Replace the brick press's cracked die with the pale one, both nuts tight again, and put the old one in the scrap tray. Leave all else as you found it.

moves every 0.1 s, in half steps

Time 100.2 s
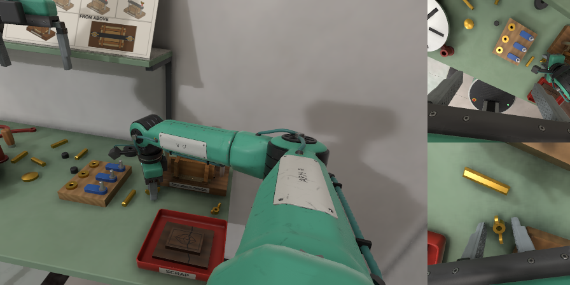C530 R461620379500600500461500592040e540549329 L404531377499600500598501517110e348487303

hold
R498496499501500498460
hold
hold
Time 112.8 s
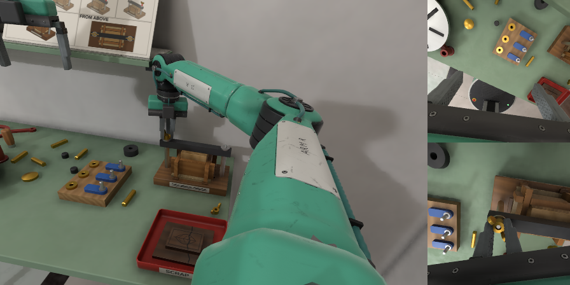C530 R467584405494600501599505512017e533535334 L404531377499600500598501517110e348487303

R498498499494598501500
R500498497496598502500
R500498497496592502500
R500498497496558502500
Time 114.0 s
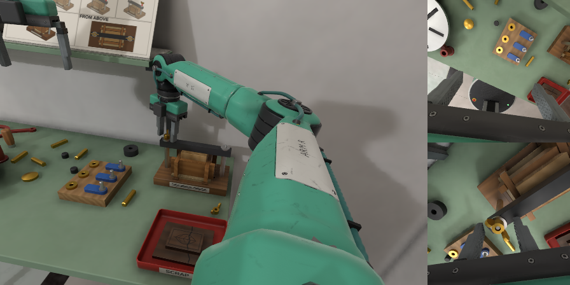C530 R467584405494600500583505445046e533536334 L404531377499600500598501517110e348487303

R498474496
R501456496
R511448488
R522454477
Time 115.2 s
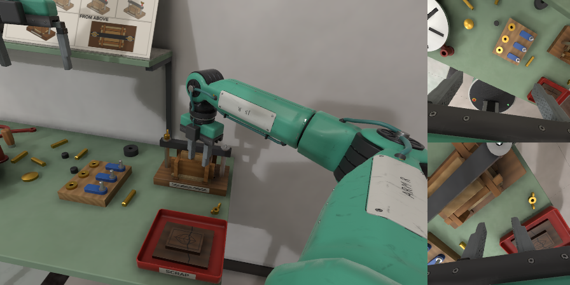C530 R496589379498600501581502441040e566538317 L404531377499600499598501517110e348487303

R561556438500502497500
R557560443e549510451
R548568449498502496500
R538568459
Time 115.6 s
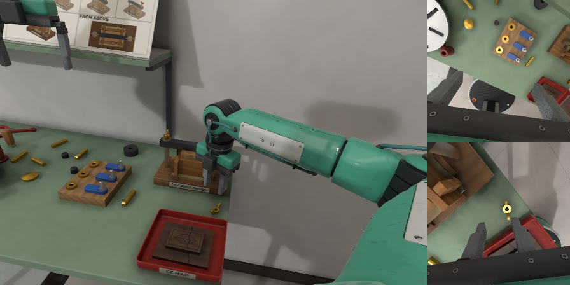C530 R508603368500600500580500440040e577541305 L404530377499600500598501517110e348487303

R523562475
R510550490500502500500
R501526496
hold
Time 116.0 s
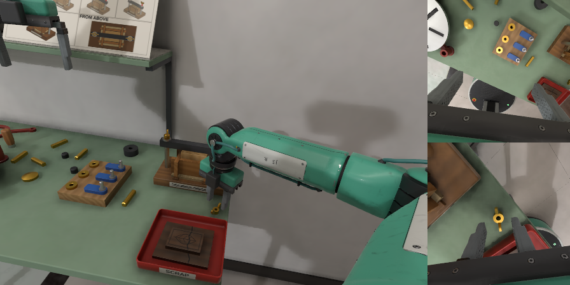C530 R510612366500600500580500439040e579544302 L404531378499600499598501517110e348487303

R498496499
hold
R498498499
hold
hold
R498498499
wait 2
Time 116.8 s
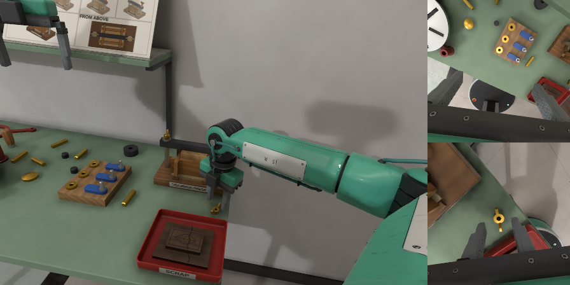C530 R510612366500600500580500439040e579544302 L404531377499600500598501517110e348487303

R497512498
R497524498500498500500
R500532497
R501530498
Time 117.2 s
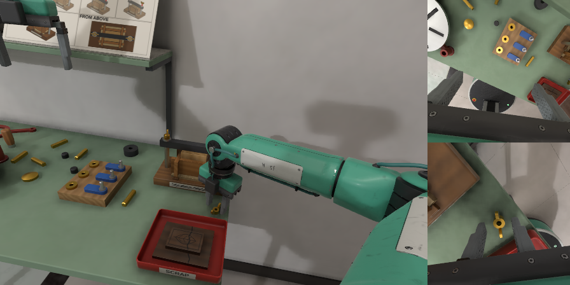C530 R510617366499600500580500440040e579546302 L404531377499600500598501517110e348487303

R498522499501500498500
R498512499
hold
R500498497
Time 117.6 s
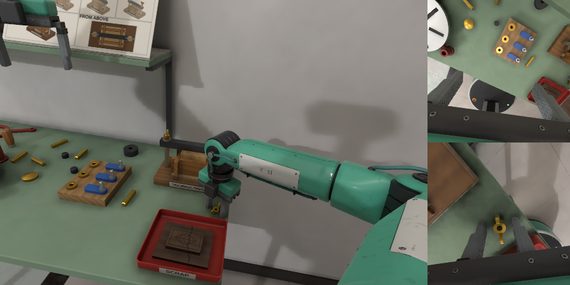C530 R510620366500600500580500440040e578547303 L404531377499600500598501517110e348487303

R500496497500500500460
hold
hold
hold
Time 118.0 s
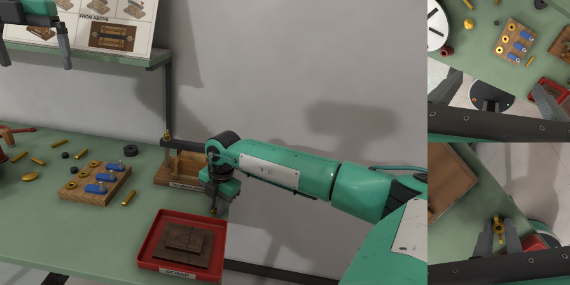C530 R510620366500600500580500440018e578547303 L404531377499600500598501517110e348487303

hold
R500492497
R498486496
R497482498
R498480499
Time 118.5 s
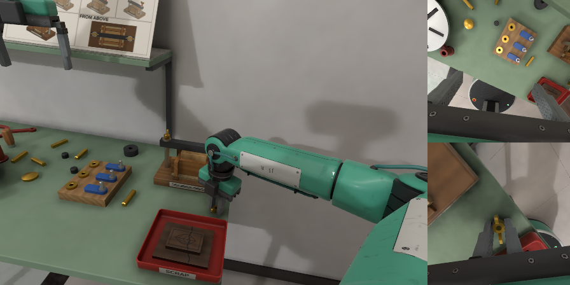C530 R510618366500600500580500440018e578546303 L404531377499600500598501517110e348487303

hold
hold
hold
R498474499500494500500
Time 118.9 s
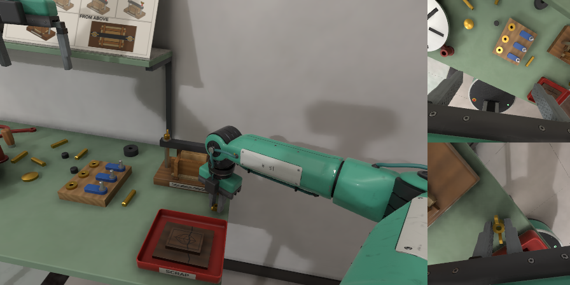C530 R510617366500600500580500440018e578546302 L404531377499600500598501517110e348487303

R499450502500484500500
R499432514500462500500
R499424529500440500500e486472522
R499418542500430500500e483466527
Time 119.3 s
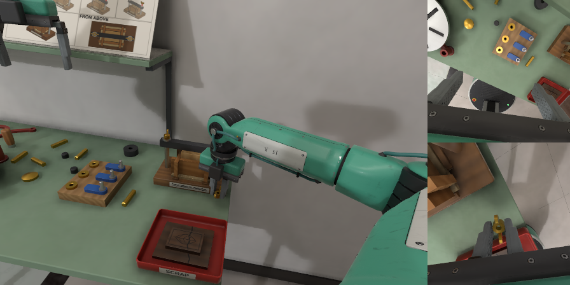C530 R510604369500600500593500464019e578541304 L404530377499600500598501517110e348487303

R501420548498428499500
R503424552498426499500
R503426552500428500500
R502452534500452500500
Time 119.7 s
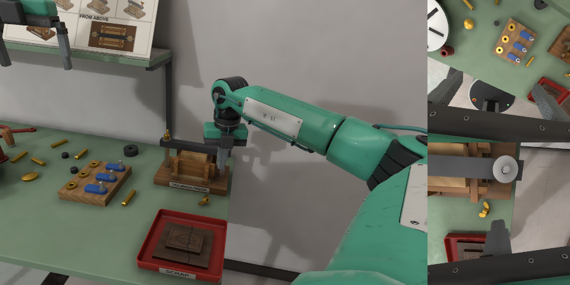C530 R511588381500600500599500517000e574535310 L404531377499600499598501517110e348487303

R499480512
hold
R500498497500500500538
R496500495500490500500
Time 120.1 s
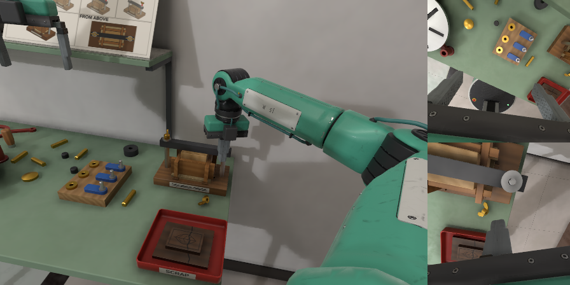C530 R511586383500600499597500525008e573535311 L404531377499600500598501517110e348487303

R493506492498474499500
R493512490498456496500
R491516486498442496500
R488520483497432498500
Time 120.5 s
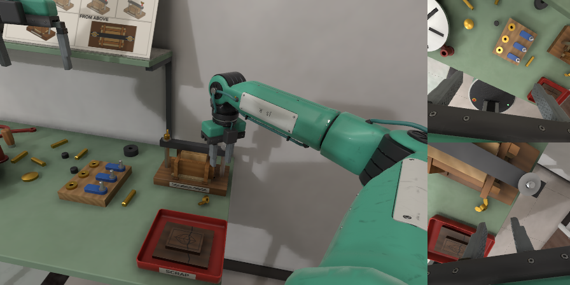C530 R510588381502600499585499553038e572536311 L404531377499600500598501517110e348487303

R488522483494428498500
R489522482494428498500
R488520483495428496500
R489520484492428497500
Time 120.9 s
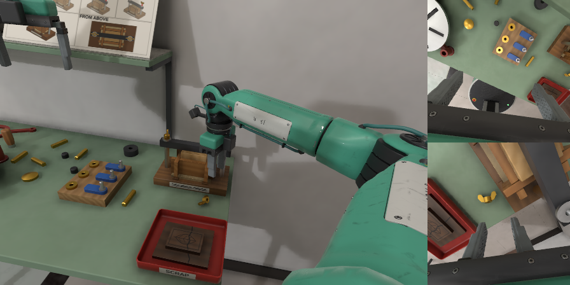C530 R508593378505600497545500589038e571537312 L404531377499600499598501517110e348487303

R488520486492428497500
R488522486491428498500e486504512
R487522488491428498500e486502512
R486522492490428500500e486502512
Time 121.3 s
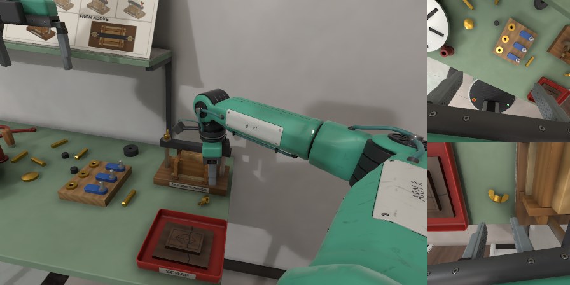C530 R505599375509599495493506600038e569538313 L404531377499600500598501517110e348487303

R485522494490428500500
R486522495490428500500
R488524496490428500500
R490524500487430500500
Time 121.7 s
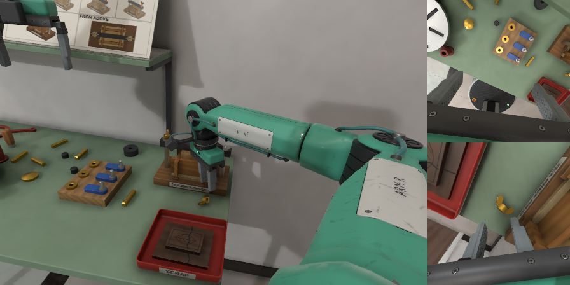C530 R503604374512599494443512581038e566539316 L404531377499600500598501517110e348487303

R492524501487430500500
R493524500490442500500
R496524499493458500500
R498516499497476500500
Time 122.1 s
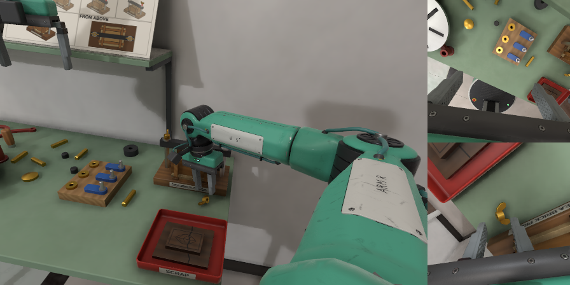C530 R501610375515598492415517549038e563541318 L404531377499600500598501517110e348487303

R500506497
R500498497500500500500
hold
hold
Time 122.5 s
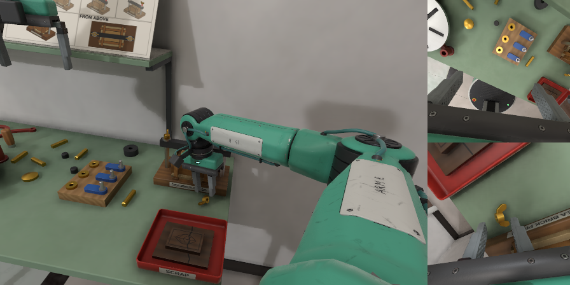C530 R501611375515598492413517546038e563541318 L404531377499600500598501517110e348487303

hold
R500504497507500498500
R501508496511498496500
R504512495515498494500
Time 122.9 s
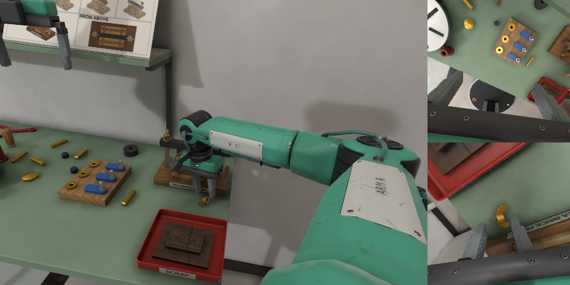C530 R502612375517598497413517546038e564542317 L404531377499600499598501517110e348487303

R504516498516498495500
R501522498511498496500
R500526497507500498500
R500520497504500498500
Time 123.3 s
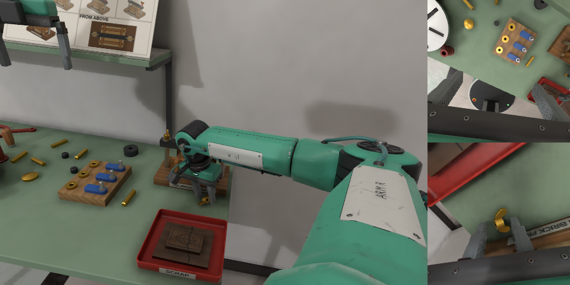C530 R502618375520598505413516547038e565543316 L404531377499600500598501517110e348487303

R501512496
hold
hold
R498496499500500500495
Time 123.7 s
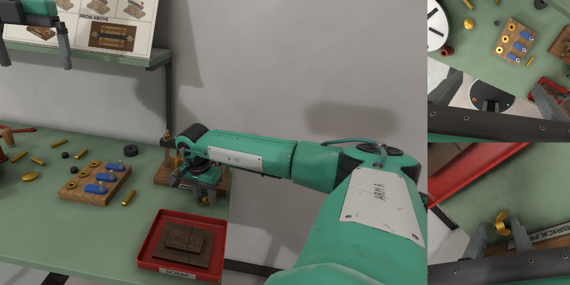C530 R502619374520598505413516547037e565544316 L404531377499600500598501517110e348487303

hold
R498498499500500500495
hold
R498498499500500500495
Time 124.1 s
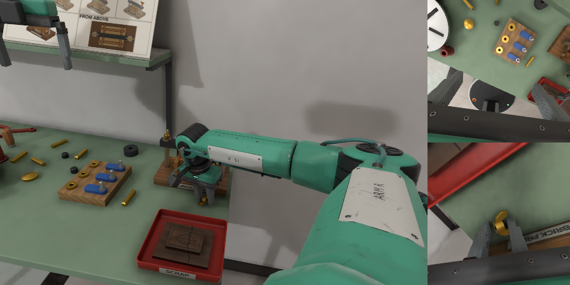C530 R502619375520598505413516547023e565544316 L404531377499600500598501517110e348487303

hold
R500496497500500500495
hold
R500498497500500500495
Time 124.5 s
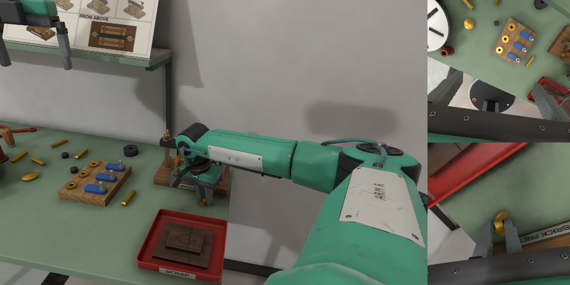C530 R503619374520598505413516547017e565544316 L404531377499600500598501517110e348487303

hold
hold
hold
R498498499501500498495
hold
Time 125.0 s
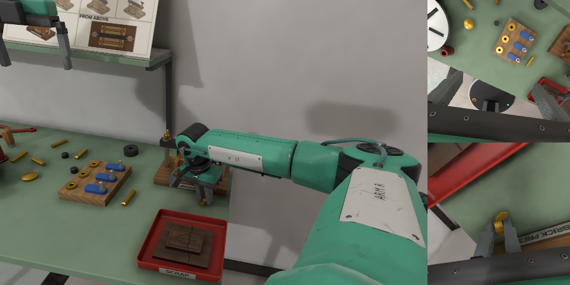C530 R503619374521598505413516547015e565544316 L404531377499600500598501517110e348487303

hold
hold
hold
hold
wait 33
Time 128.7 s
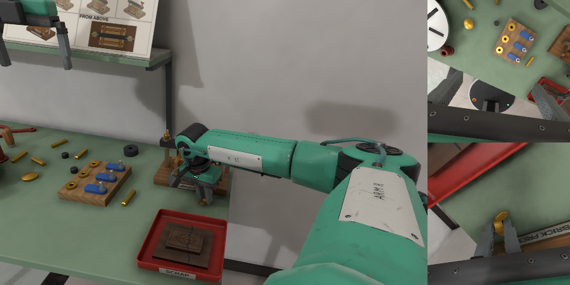C530 R503619374521598505413516547015e565544316 L404531377499600500598501517110e348487303

R497492498
R497486498
R498488499
hold
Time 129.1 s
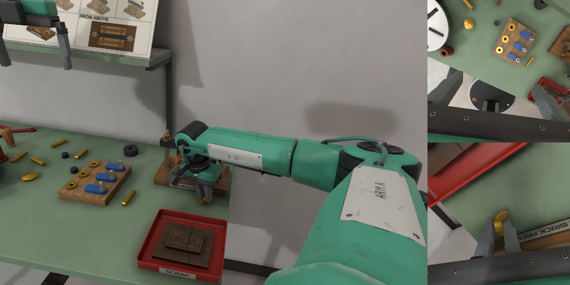C530 R502617375521598505413516547015e565543316 L404531377499600500598501517110e348487303

hold
hold
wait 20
R497498488504500511485
R495500476508498523500
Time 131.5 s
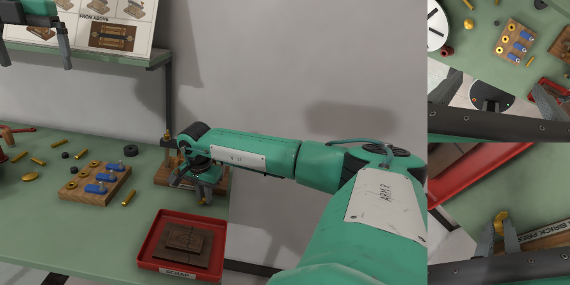C530 R502617373515599507412510547014e567543315 L404531378499600499598501517110e348487303

R496500472511496528500
R495500474511496526500
R494504481507498518500
R496508489503500510520
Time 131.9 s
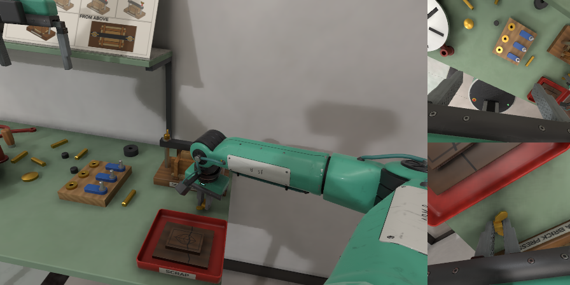C530 R501618369499599513411493545014e575544306 L404530377499600500598501517110e348487303

R498506496502500504500
R500500497
hold
R500494497
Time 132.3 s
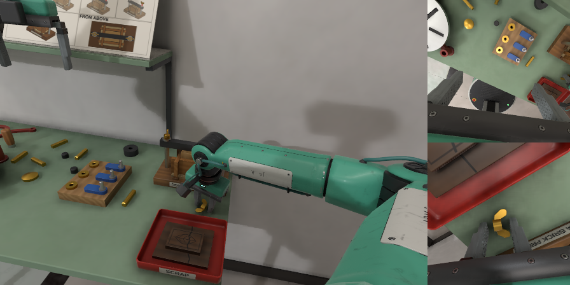C530 R501619368498599514411492545034e576544305 L404531377499600499598501517110e348487303

R498480499
R498466499500502500500
R497470498499514502500
R497484498496530505522
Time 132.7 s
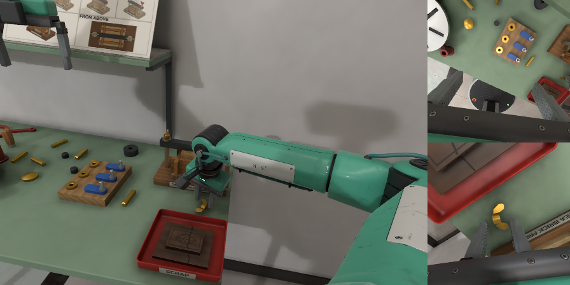C530 R501614368498599513415492551034e577543305 L404531377499600500598501517110e348487303

R497494498495548506500e490498510
R497496500494562505500
R496494499494570505500
R497494498494572505500
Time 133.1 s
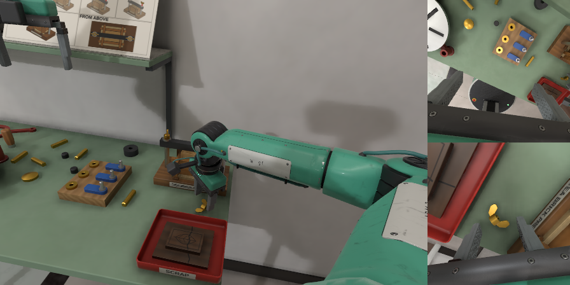C530 R501613369499600509447492585056e575543307 L404531377499600500598501517110e348487303

R497492500495570506500
R497494500495570504500
R496494499495570504500
R496494499493570502500
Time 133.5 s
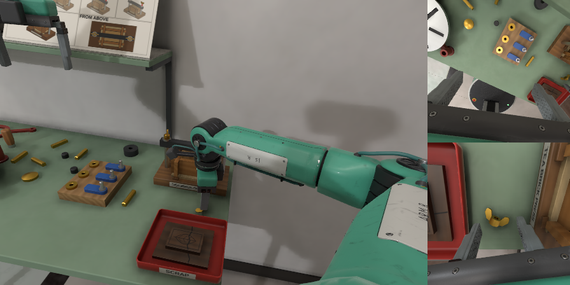C530 R500612369499600504497496600056e574545308 L404531377499600500598501517110e348487303

R497494498494570501500
R497494498496568499500e490500510
R498494499497556500500
R497494500497540500500
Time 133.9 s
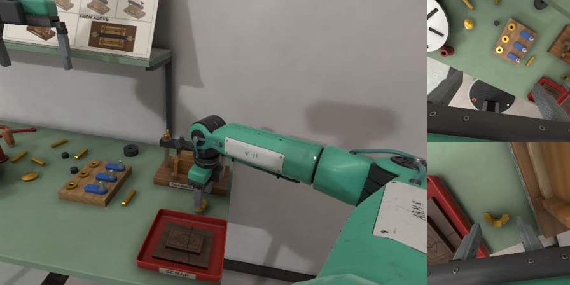C530 R500612369500600501541500591056e573545309 L404531377499600500598501517110e348487303

R497496498498522499500
hold
hold
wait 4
R501496498
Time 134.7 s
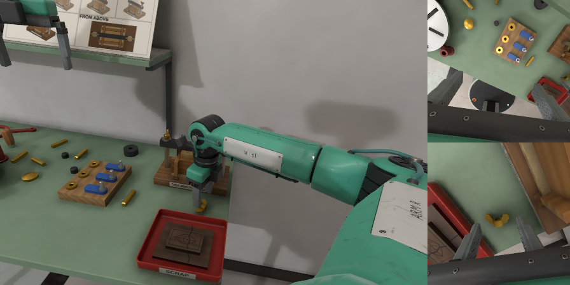C530 R500612369500600500547500588056e572545310 L404531377499600500598501517110e348487303

hold
hold
hold
R497504498494502491500
R495510496488504479500
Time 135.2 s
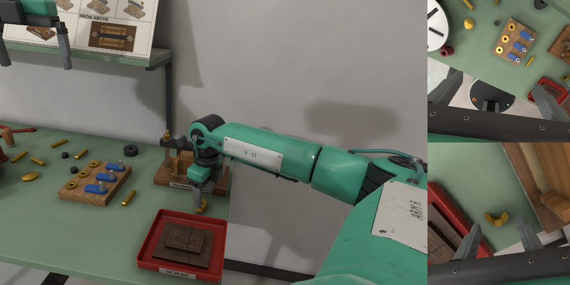C530 R500612369503600498547500588056e571545311 L404530377499600500598501517110e348487303

R494512495484506471500
R494514495484506471500
R496522495490504480500
R501528496494502491500
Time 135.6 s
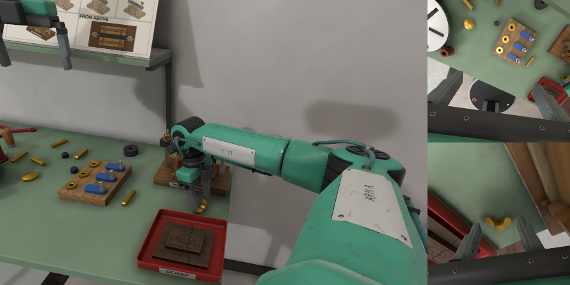C530 R499616369521597488550500586056e561547318 L404531378499600499598501517110e348487303

R502524497
R498512499
R497504498
hold
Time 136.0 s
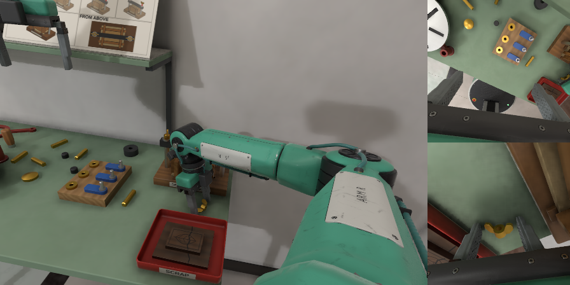C530 R499620368522597486551501586056e560549318 L404531377499600500598501517110e348487303

hold
R500496500501500498494
hold
R498496499500500500494
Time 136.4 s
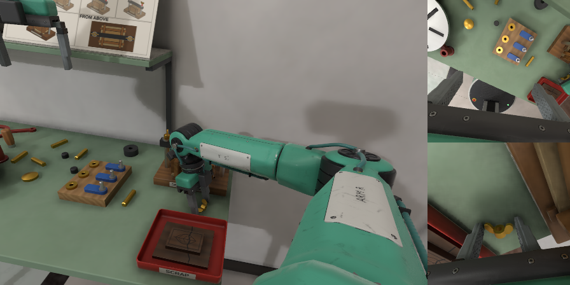C530 R499620369523597487551500586050e560548319 L404531377499600500598501517110e348487303

R498498496
R500498497500500500494
hold
R500498497500500500494
R498494499
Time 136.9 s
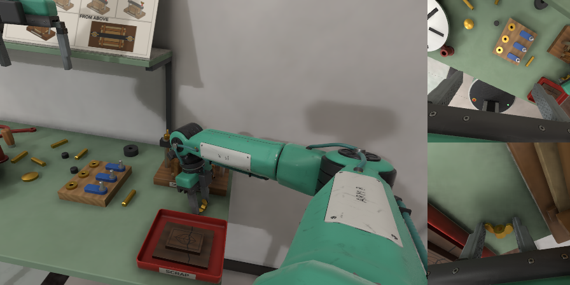C530 R499620368522597487551500586044e560548319 L404531377499600500598501517110e348487303

R498490499
R498490499
hold
hold
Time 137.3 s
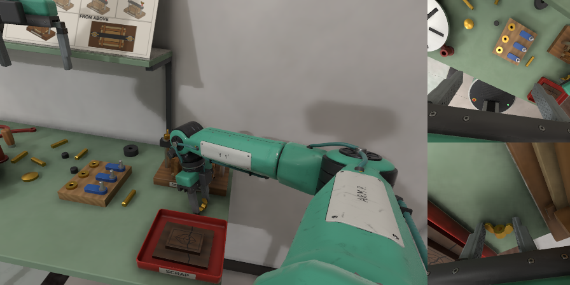C530 R499619369522597487551500586044e560548319 L404531377499600500598501517110e348487303

hold
R498486496503500500500
R497476498506502502500
R497480500515508506500
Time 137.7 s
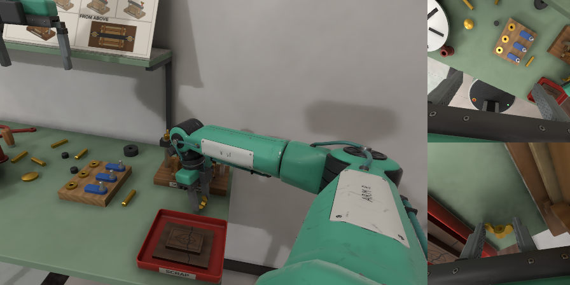C530 R499616369521597490552498586044e561547318 L404531377499600499598501517110e348487303

R499492502524514511500
R500498500534520515500
R499498502539524519500
R496498502538524523500
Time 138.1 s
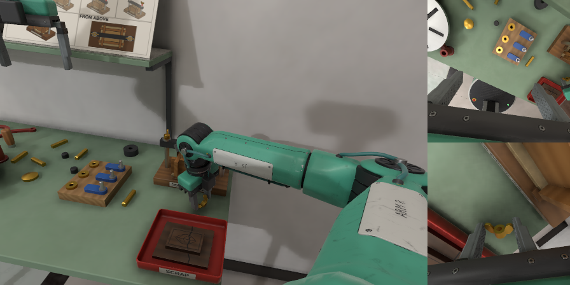C530 R499616369509599512566485574044e570547311 L404531377499600499598501517110e348487303

R496496502539524524500
R496496502538524526500
R498496503537524527500
R499496502536522529500
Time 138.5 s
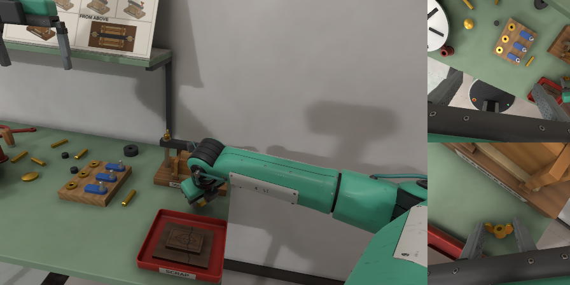C530 R499615370494592538581482556044e579549301 L404531377499600499598501517110e348487303

R499492502535522531500
R497492500533520532500
R496492502533520532500
R497492500529516531500
